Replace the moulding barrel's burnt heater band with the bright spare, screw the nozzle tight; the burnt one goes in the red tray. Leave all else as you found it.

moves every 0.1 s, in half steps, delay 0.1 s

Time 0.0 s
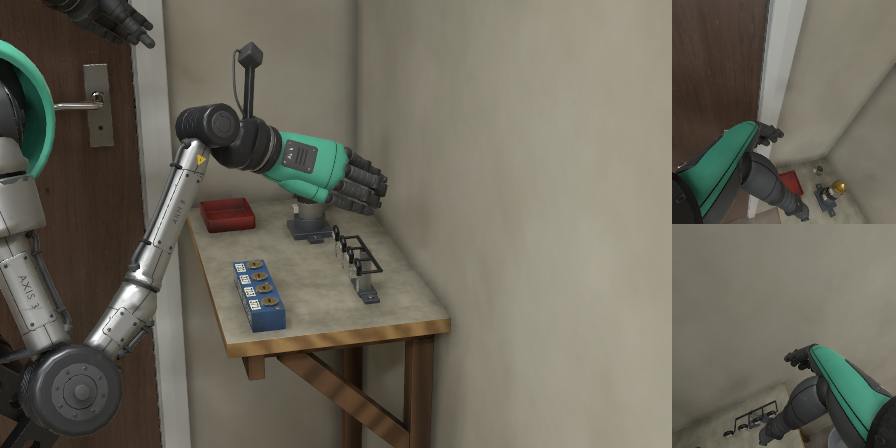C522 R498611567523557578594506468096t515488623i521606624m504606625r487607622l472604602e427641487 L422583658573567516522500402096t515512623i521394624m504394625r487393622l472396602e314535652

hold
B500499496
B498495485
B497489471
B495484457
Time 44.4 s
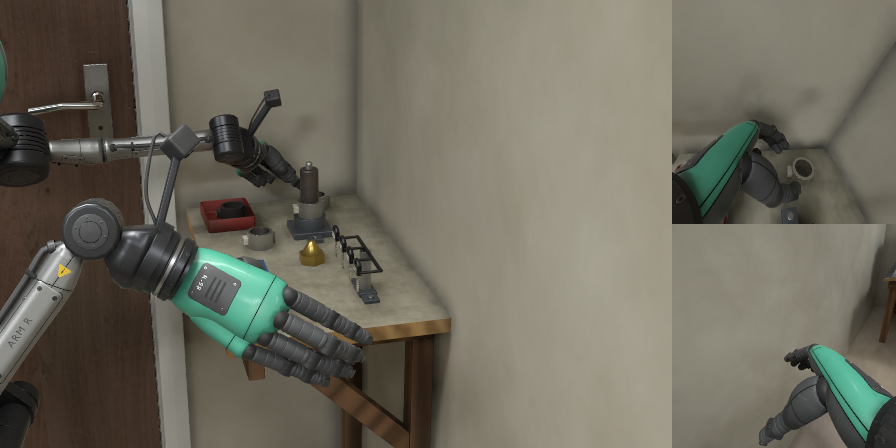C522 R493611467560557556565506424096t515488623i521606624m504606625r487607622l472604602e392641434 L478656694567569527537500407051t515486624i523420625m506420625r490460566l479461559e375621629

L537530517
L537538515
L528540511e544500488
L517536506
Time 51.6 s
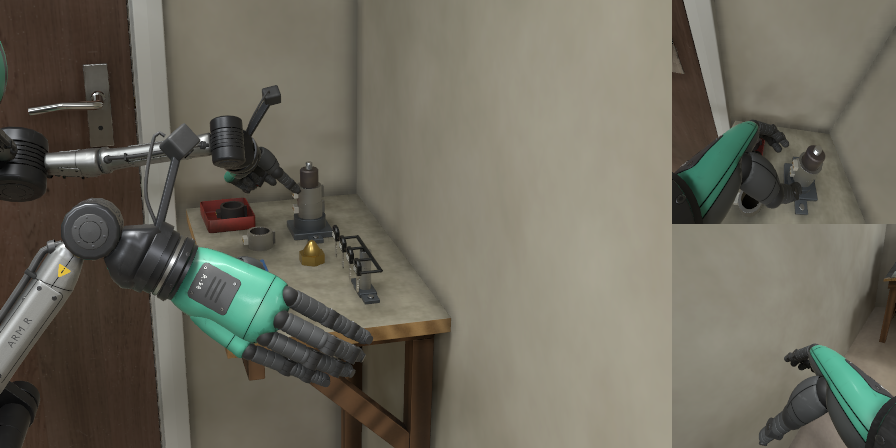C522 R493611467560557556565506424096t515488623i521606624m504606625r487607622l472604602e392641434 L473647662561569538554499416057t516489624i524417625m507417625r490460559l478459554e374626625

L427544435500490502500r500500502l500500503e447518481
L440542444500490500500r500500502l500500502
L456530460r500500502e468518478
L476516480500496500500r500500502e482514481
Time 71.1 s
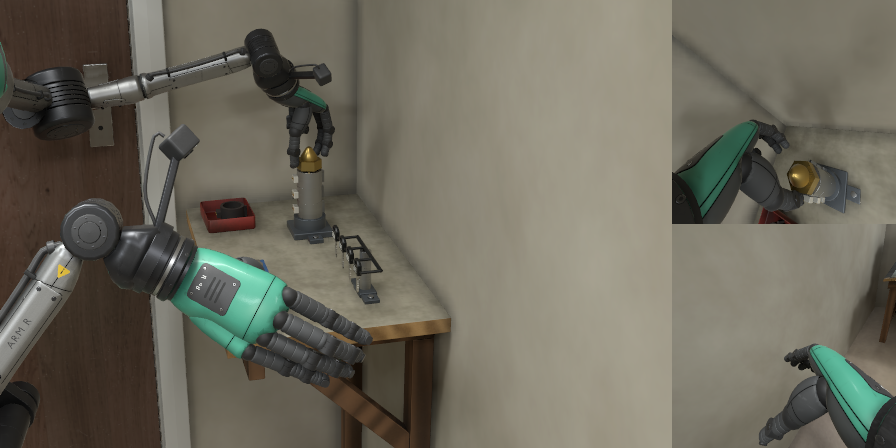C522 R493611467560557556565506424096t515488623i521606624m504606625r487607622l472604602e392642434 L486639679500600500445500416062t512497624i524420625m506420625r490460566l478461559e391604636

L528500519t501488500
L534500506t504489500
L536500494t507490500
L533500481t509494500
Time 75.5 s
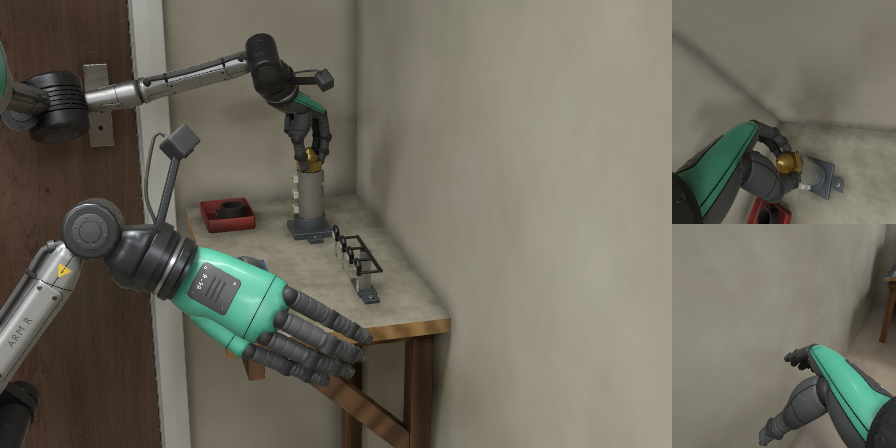C522 R493611467560558556565506424096t515488623i521606624m504606625r487607622l472604602e392641434 L486639670500600500446500416030t521475624i525430625m506431625r490459557l478459552e390606635

L500498500500532498500
L500498500500522500500
L500498500500512500500t492466485i497519494r499499499
Lt490466486
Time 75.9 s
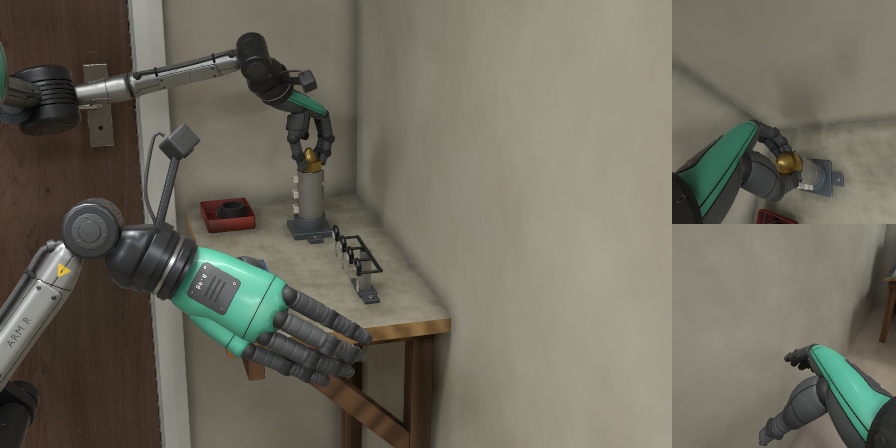C522 R493611467560558556565506424096t515488623i521606624m504606625r487607622l472604602e391641434 L485639670500600501431500427029t522475624i524430625m505431625r490458556l478458551e386604638

hold
Lt489466486
Lt496474491i498514496m501512495
Lt496491498i499505499m500504499
Lt500501500i500499500m500499500
Lt499501500i500499500
Lt499501500i500498500m500498500
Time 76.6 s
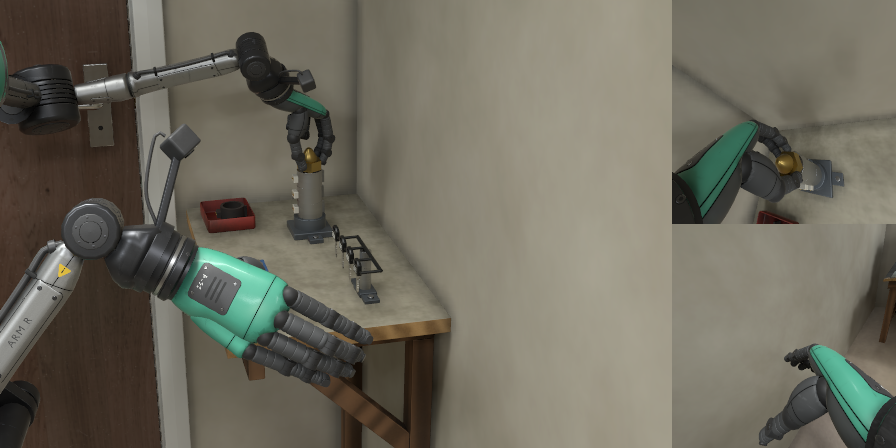C522 R493611467560558556565506424096t515488623i521606624m504606625r487607622l472604602e391641434 L486639670500600501431501428032t523476624i524429625m505430625r489457556l478458551e385603638

Lt499502500i500498500m500498500
Lt498507500i500495500m500495500r500501501l500501501
Lt495513500i500490500m501489500r500501502
Lt494515500i500486500m501485500r500500505l501502505
Lt495511500r500501504l501501503
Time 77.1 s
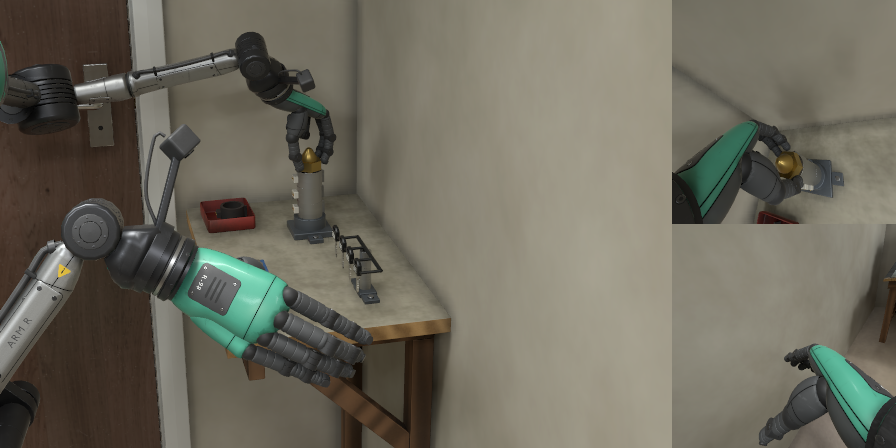C522 R493611467560557556565506424096t515488623i521606624m504606625r487607622l472604602e391641434 L486639670500600501430501428042t522481624i524425625m505425625r490458556l478459551e385603638

Lr500501507l501501506
Lt498502500
Lr500501504l500501504
Lr500500502
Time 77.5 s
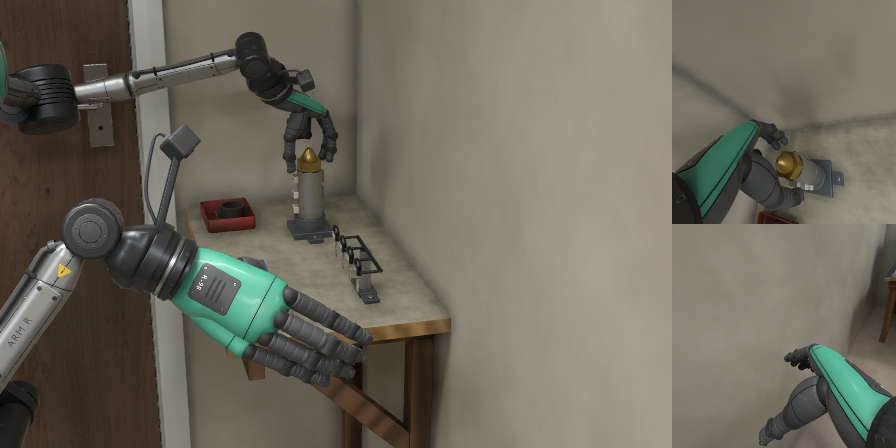C522 R493611467560557556565506424096t515488623i521606624m504606625r487607622l472604602e391641434 L486639670500600501430501428068t516494624i524412625m506412625r490459564l479461558e385603638

L500496500
L500480498m501500500
L499462498498500500500
L495444495495494495500
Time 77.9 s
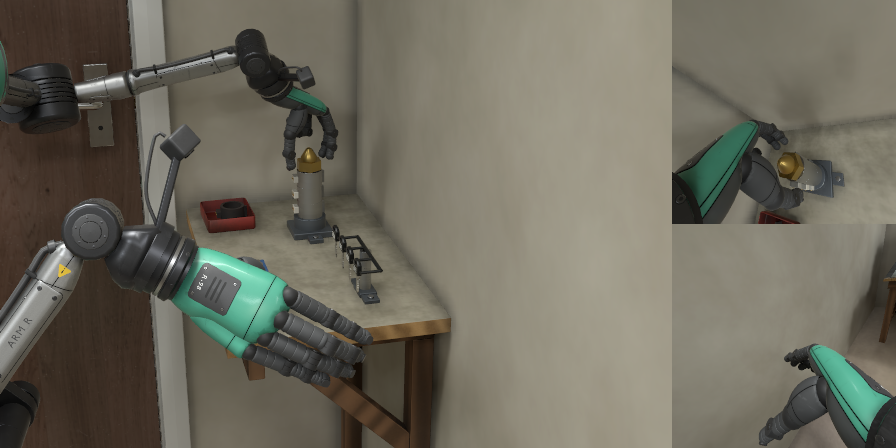C522 R493611467560558556565506424096t515488623i521606624m504606625r487607622l472604602e391641434 L486637670500600501430501428068t515495624i524412625m506412625r490460566l478461560e385603638

L490436491490484489500
L480448481486470482500
L470470470481458475500
L459488455479452468500
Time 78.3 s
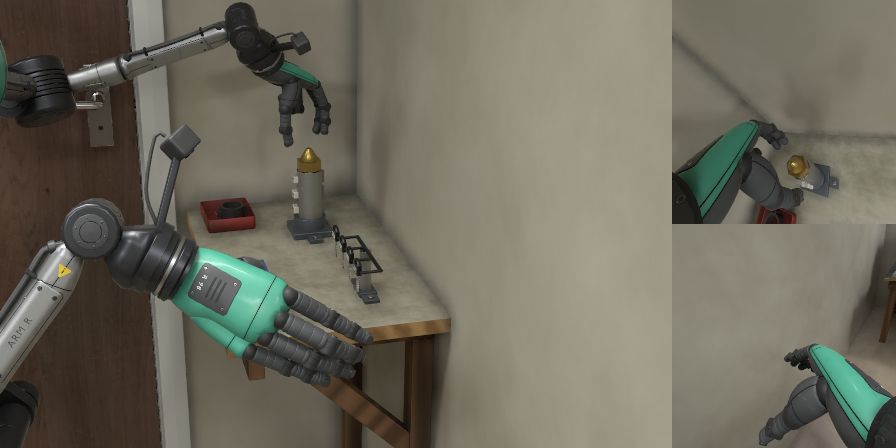C522 R494611467560557556565506424096t515488623i521606624m504606625r487607622l472604602e391641434 L483626667510599494442501419068t515495624i524412625m507412625r490459566l478461560e383601639

L453494439480450464500
L446498427482448463500
L441502422487446462500
L440502424491446461500
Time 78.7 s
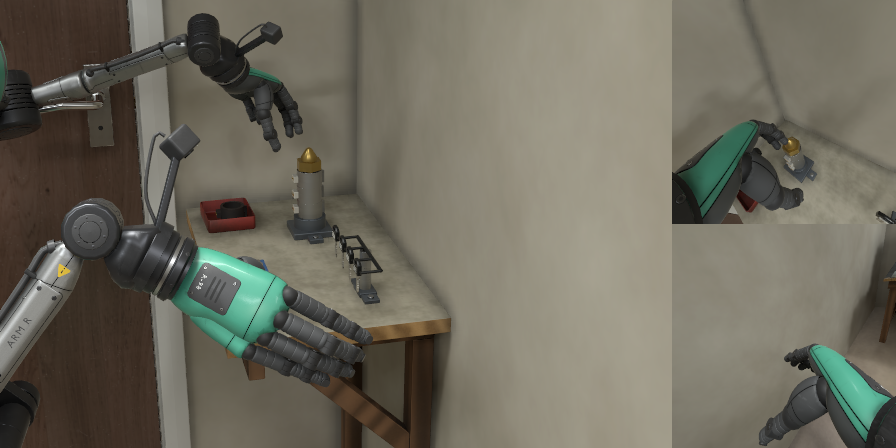C522 R493611467560557556565506424096t515488623i521606624m504606625r487607622l472604602e391641434 L475624654538592490474501403068t515495624i524412625m507412625r490459566l478461560e370606639

L445498429493446459500
L454494437498448458500
L462492445501450461500
L473492460503460470500
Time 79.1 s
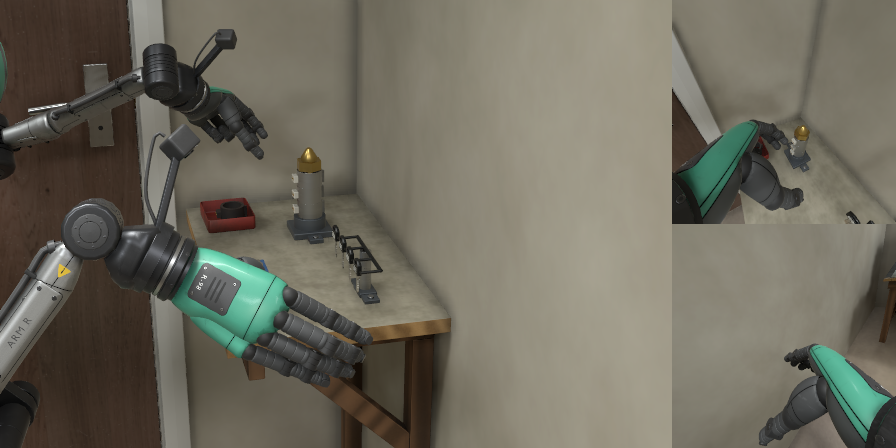C522 R493611467560557556565506424096t515488623i521606624m504606625r487607622l472604602e391641434 L465623641564576508511500401068t515495624i524412625m507412625r490459566l478461560e361620629

L484494473503472478500
L495496488503486488500
L499498496
L500500500500498500500
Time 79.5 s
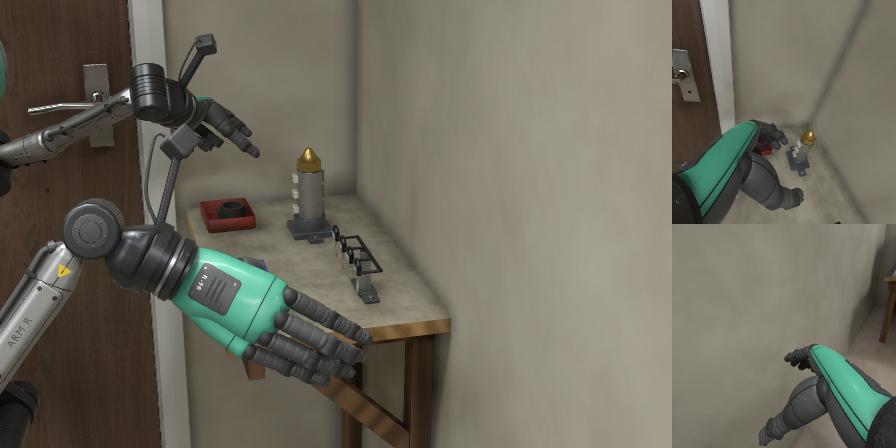C522 R493611467560558556565506424096t515488623i521606624m504606625r487607622l472604602e391641434 L462621637572567521528500404068t515495624i524412625m507412625r490459566l478461560e361625625

hold
hold
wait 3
L500502500
hold
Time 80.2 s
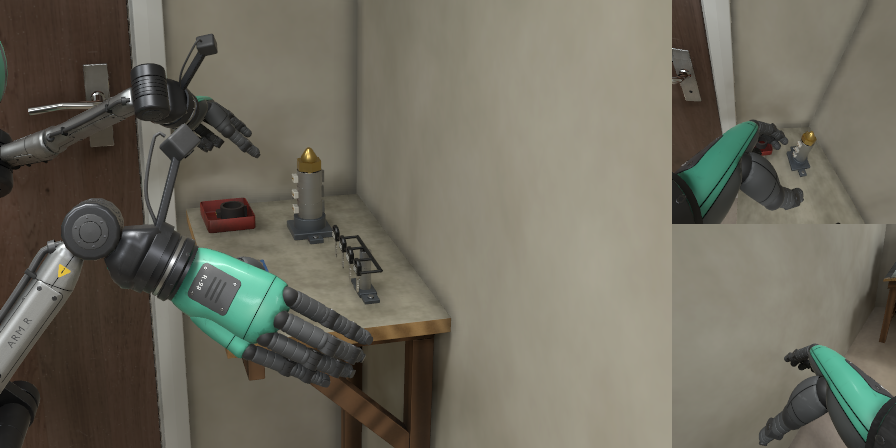C522 R493611467560557556565506424096t515488623i521606624m504606625r487607622l472604602e391641434 L462621637571567521529500404068t515495624i524412625m507412625r490459566l478461560e362625625

hold
hold
hold
hold
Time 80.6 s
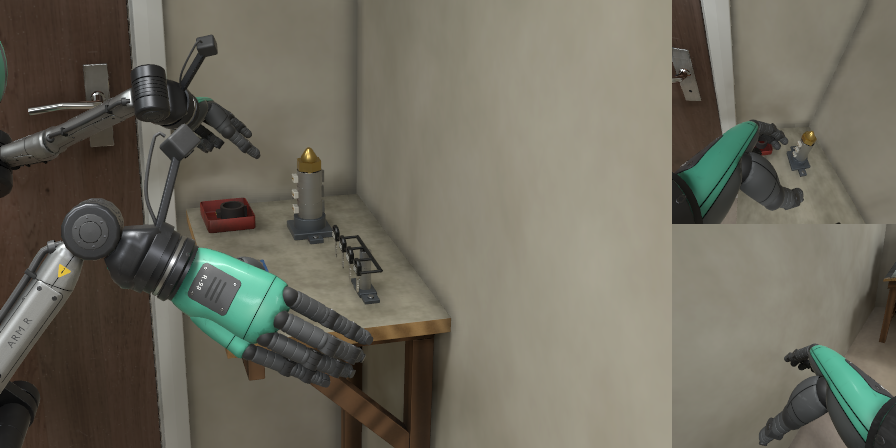C522 R493611467560557556565506424096t515488623i521606624m504606625r487607622l472604602e391641434 L462621637571567521529500404068t515495624i524412625m507412625r490459566l478461560e362625625

hold
hold
hold
hold
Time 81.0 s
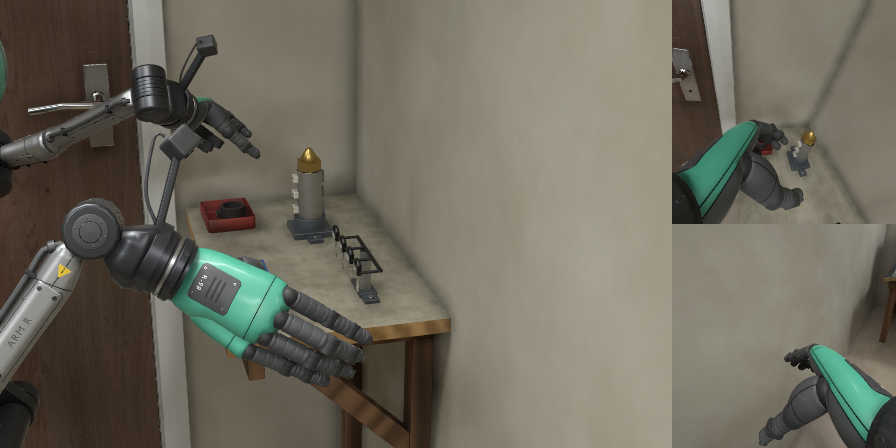C522 R493611467560557556565506424096t515488623i521606624m504606625r487607622l472604602e391641434 L462621637571567521529500404068t515495624i524412625m507412625r490459566l478461560e362625625

hold
hold
hold
hold
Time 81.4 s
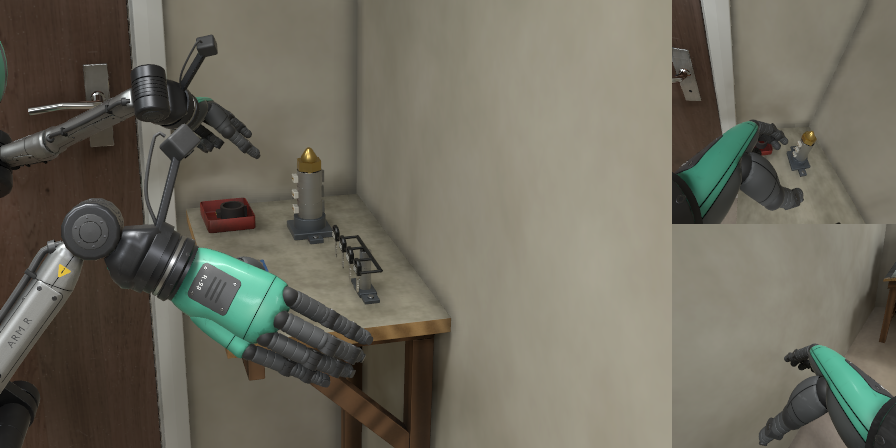C522 R493611467560557556565506424096t515488623i521606624m504606625r487607622l472604602e391641434 L462621637571567521529500404068t515495624i524412625m507412625r490459566l478461560e362625625

done
